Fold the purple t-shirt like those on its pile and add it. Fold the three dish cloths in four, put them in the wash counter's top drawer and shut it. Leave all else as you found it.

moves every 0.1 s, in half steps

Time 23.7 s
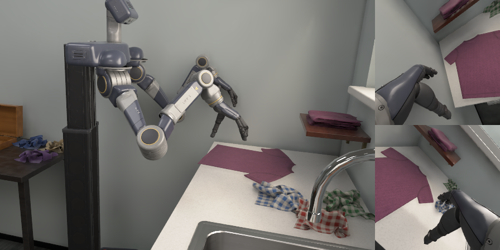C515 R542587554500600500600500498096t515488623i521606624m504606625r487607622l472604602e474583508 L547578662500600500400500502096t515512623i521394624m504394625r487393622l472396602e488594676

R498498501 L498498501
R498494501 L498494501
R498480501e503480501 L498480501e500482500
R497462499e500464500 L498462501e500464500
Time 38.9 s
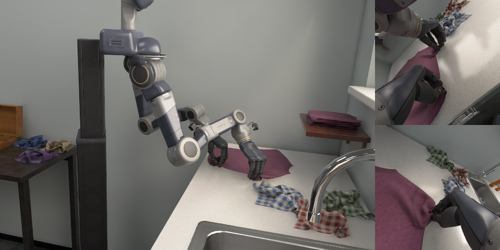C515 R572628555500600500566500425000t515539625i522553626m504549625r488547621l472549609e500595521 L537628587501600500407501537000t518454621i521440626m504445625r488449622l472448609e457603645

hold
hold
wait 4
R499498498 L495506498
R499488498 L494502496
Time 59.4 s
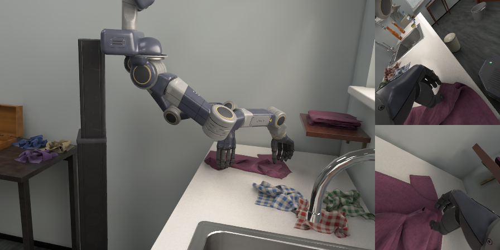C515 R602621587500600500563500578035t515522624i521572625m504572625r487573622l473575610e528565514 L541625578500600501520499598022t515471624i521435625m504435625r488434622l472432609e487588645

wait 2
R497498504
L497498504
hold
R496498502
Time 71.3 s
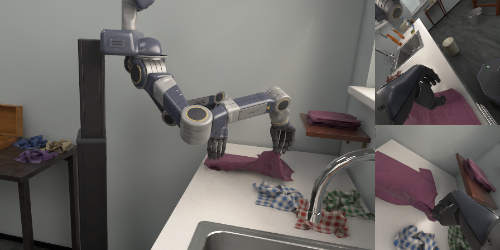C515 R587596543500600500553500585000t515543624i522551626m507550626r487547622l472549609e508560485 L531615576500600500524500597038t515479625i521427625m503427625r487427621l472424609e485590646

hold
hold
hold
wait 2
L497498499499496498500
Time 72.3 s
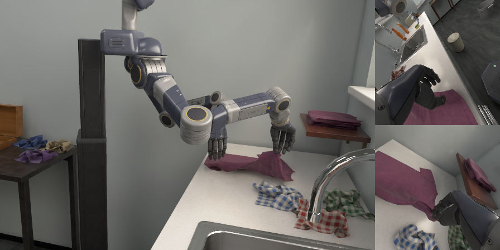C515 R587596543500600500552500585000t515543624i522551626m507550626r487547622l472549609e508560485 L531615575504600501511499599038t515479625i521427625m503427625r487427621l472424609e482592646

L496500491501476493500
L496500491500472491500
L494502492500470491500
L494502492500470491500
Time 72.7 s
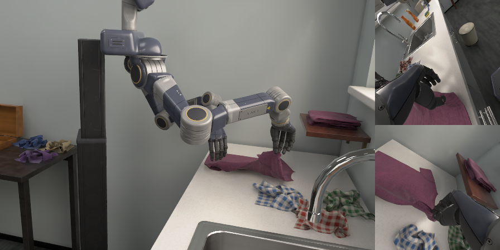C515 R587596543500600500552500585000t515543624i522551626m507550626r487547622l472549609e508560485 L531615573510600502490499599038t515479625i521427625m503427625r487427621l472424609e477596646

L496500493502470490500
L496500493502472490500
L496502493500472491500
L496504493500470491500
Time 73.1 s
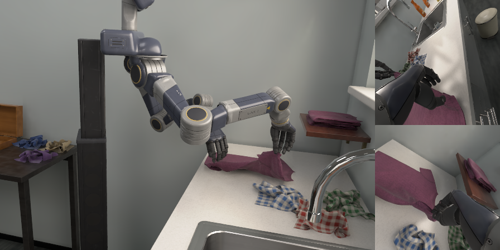C515 R587596543500600500552500585000t515543624i522551626m507550626r487547622l472549609e508560485 L531616571515599506468499595038t515479625i521427625m503427625r487427621l472424609e472599645

L495502494502470490500
L495502494504472489500
L497504495506472490500
L497506495509472491500
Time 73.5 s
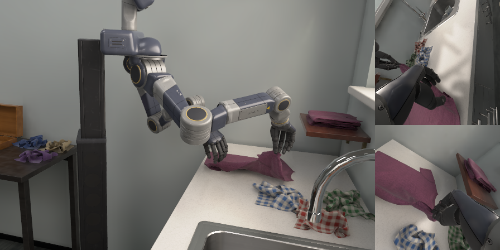C515 R587596543500600500552500585000t515543624i522551626m507550626r487547622l472549609e508560485 L531617570520597514448499585038t515479625i521427625m503427625r487427621l472424609e468600643

L497506495509472491500
L497506495509470491500
L497508495509470491500
L497510495509472491500
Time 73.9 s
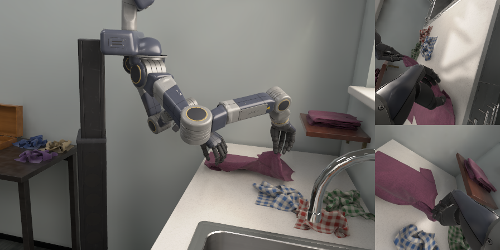C515 R587596543500600500552500585000t515543624i522551626m507550626r487547622l472549609e508560485 L531618569522594525430497571038t515479625i521427625m503427625r487427621l472424609e469600639

L496510495509472491500
L497510495510472493500
L498510496509472491500
L498510496509472491500
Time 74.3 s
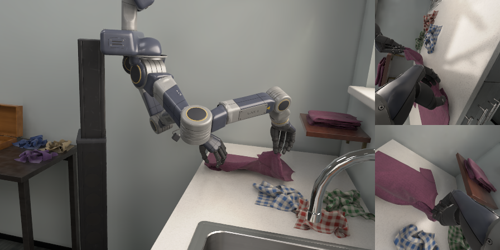C515 R587596543500600500552500585000t515543624i522551626m507550626r487547622l472549609e508560485 L531621568521591536416498555038t515479625i521427625m503427625r487427621l472424609e472598634

L498510496509474491500
L499508498507478492500
L497508499506482495500
L497506499505486497500
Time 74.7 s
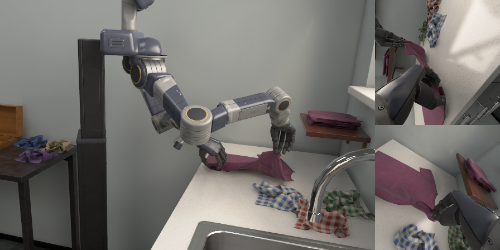C515 R587596543500600500552500585000t515543624i522551626m507550626r487547622l472549609e508560485 L531623567519588544409499540038t515479625i521427625m503427625r487427621l472424609e474596629

L498504501504490498500
L498502501501494497500
hold
hold
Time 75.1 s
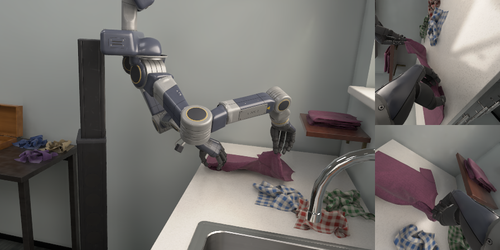C515 R587596543500600500552500585000t515543624i522551626m507550626r487547622l472549609e508560485 L531623567518587546407500537038t515479625i521427625m503427625r487427621l472424609e475595627

L498500505t500495500i500504500m501505500r500504500l500504500
L499502512497498499500t500494499i500502500m501502500l500505500
L500502518494496496500t501483496i499508499m500505499
L499504521493496495500t500496499i500501500m500501500r500504500l500504500
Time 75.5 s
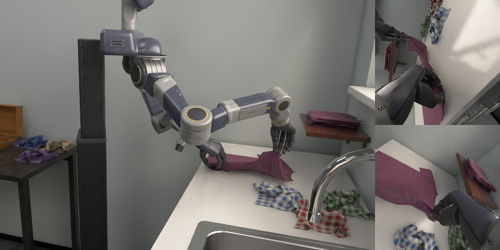C515 R587596543500600500552500585000t515543624i522551626m507550626r487547622l472549609e508560485 L531624570519588544406503535021t516468623i521433625m504431625r487431621l472429609e473597629

L500506522494498496500t500490498i500505499m500504499r500505500l500504500
L502508521493498499500t499508502i500499501m500500501r500500501l500499500
L502508521494496501500r500498500
L503510521496496500500m500499500
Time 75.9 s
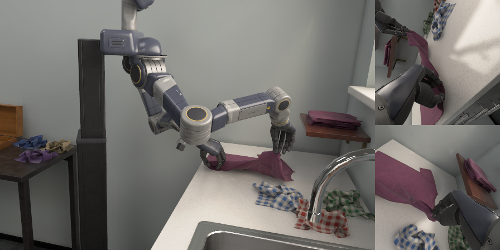C515 R587596543500600500552500585000t515543624i522551626m507550626r487547622l472549609e508560485 L532626574518590540406505533027t515473624i521432626m504431626r487432622l472429609e470599633

L502510517496498500500
L502506513t500501500
L499502507
hold
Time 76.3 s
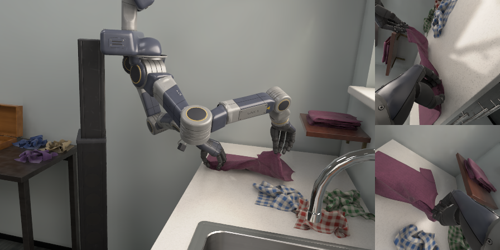C515 R587596543500600500552500585000t515543624i522551626m507550626r487547622l472549609e508560485 L533627576518590539405505532028t515475624i521432626m504431625r487431621l472429609e468600635

hold
Li500500499
L496504502
L497506504
L497508504
L496510502
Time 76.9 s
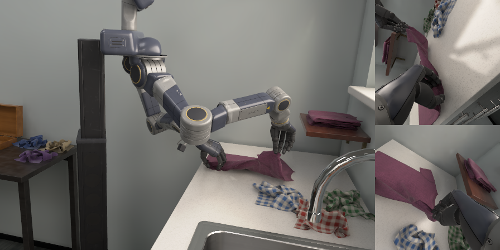C515 R587596543500600500552500585000t515543624i522551626m507550626r487547622l472549609e508560485 L533628576519590539406506532028t514475624i521432625m504431625r487431621l472429609e467600635

Li501499501
L499510503
Lt502500500
L497510504
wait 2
Lt501495500i501503501m500504500r500505500l500505500
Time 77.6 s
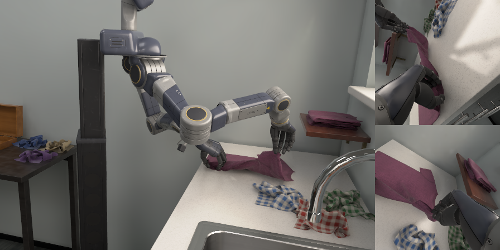C515 R586596543500600500552500585000t515543624i522551626m507550626r487547622l472549609e508560485 L533628576519590538406506532028t514475624i521433625m504432625r487431621l472429609e467600635

L497508504
Lt501495500i500504500m500504500r500505500l500505500
Lt500496500i500506500m500505500r500505500l501505500
L493508504t500496500i500506500r500505500l501505500
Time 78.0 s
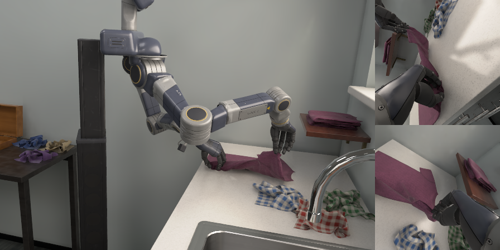C515 R587596543500600500552500585000t515543624i522551626m507550626r487547622l472549609e508560485 L533628576520590538406507532019t515470624i520436626m504437625r487437622l472435609e468600635

Lt500496500i501501500m500505500r500505500l500505500
L494508505t500496500m500505500r500505500l500505500
Lt500496500m500505500r500505500l500505500
Lt500496500m500505500r500505500l500505500
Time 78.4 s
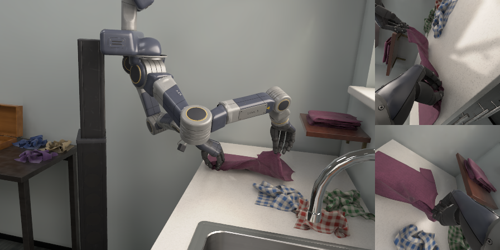C515 R587596543500600500552500585000t515543624i522551626m507550626r487547622l472549609e508560485 L533628576519590538406506532010t515465624i521437626m504443625r487444622l472442609e467600635

Lt500495500m500505500r500505500l500505500
Lt500495500m500505500r500505500l500505500
Lt500495500m500505500r500506500l500506500
Lt500495500m500505500
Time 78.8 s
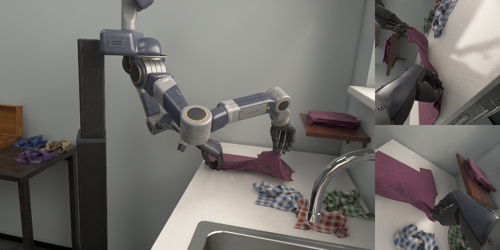C515 R587596543500600500552500585000t515543624i522551626m507550626r487547622l472549609e508560485 L533628576519590538406506532002t515460625i521437626m504449626r487450622l472448609e467600635

L495510503t500494500m500505500
hold
Lt500491497i500505499m500504498r500498500l500498500
Lt502476489i500513496m501508495r500499500
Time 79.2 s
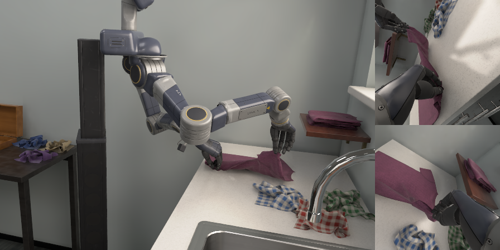C515 R587596543500600500552500585000t515543624i522551626m507550626r487547622l472549609e508560485 L533628576519590538406507532000t516455625i521437625m504452626r487452622l472451609e467600635

Lt504463480i499522492m501511493r500501500l500501500
Lt504463478i499523491m501512493
hold
Lm500509495
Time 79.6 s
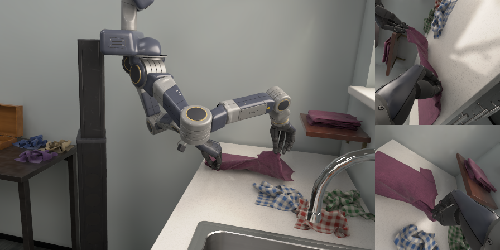C515 R586596543500600500552500585000t515543624i522551626m507550626r487547622l472549609e508560485 L532628576519590538406506532000t515451623i518438625m505456624r487453622l472452609e467600635

L498508505
hold
L498510505
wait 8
L495508504499500503500
L495506503500504504500
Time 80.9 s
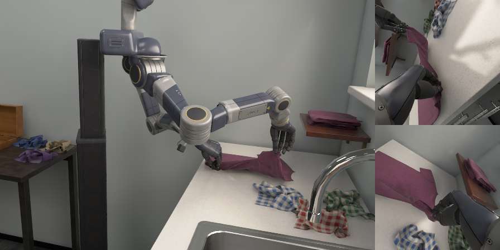C515 R587596543500600500552500585000t515543624i522551626m507550626r487547622l472549609e508560485 L532628576519591538406506533000t514451623i517438625m504456624r487453622l472452609e467600635

L494500501498508505500
L489496496494512505500
L488488493492516506500
L488484493492522506500
